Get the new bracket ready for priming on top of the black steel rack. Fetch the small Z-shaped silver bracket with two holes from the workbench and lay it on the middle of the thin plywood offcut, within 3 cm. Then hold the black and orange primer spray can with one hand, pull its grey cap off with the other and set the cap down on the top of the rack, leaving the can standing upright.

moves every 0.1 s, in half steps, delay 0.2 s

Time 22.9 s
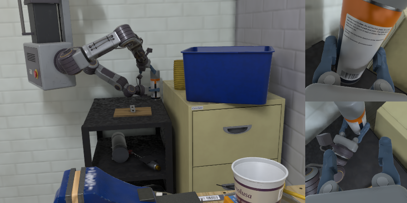C514 R487566696526571565593500463072e464509601 L497597719583507555555500417061e402554695

R510492534503510497500
R507496516
hold
hold
hold
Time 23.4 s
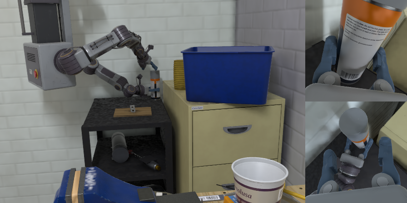C514 R489563706533569564589500454072e459510614 L497597719583507555555500417060e402554695

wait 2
R504508510
R509518521
R516532537
R523542547
R524546549
R523544544
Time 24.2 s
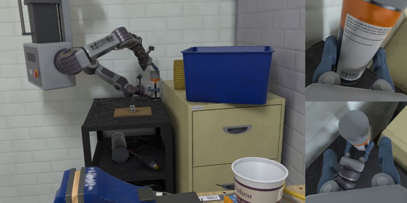C514 R491566709533569564589500454072e458513618 L497597719583507555555500417060e402554695

R517536536
R512528527
R508518514
R504508507
hold
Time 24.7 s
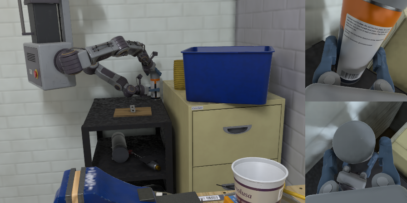C514 R495575718533569564589500454072e453524629 L497597719583507555555500417060e402554695

R500500500500500500460
R500500500500500500460
R501500499500500500460
R500500500500500500460
R499500501500500500460
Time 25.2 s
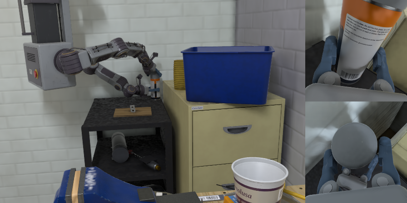C514 R496576719533569564589500454068e452525630 L497597719583507555555500417060e402554695

R499500501500500500490
R500500500500500500490
R500500500500500500490
hold
R499494501
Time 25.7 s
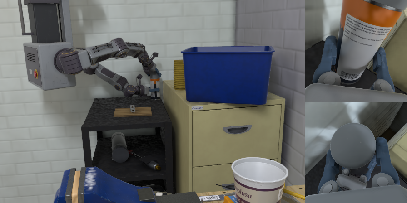C514 R496575719533569564589500454060e452525630 L497597719583507555555500417060e402554695

R499484501
R499474501
R500468500
R501462499
R501458499
R500460500
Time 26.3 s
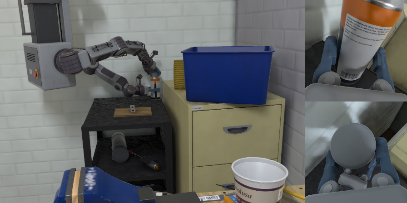C514 R496572719533569564589500454060e452523630 L497597719583507555555500417060e402554695

R499468501
R499480501
R500490500
hold
hold
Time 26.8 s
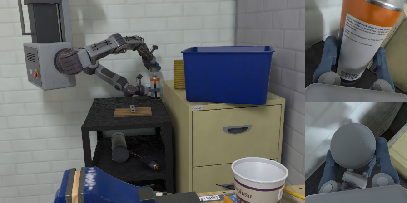C514 R496564719533569564589500454060e451520630 L497597719583507555555500417060e402554695

R497500489
R492500472
R486498442
R477496415
R469496389
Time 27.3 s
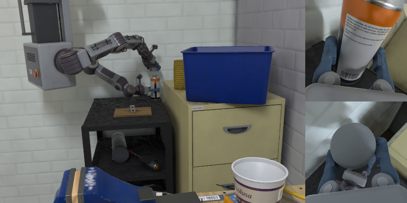C514 R495564717533569564589500454060e453518627 L497597719583507555555500417060e402554695

R465502376
R465524376
R468550387
R475584413
R483610439
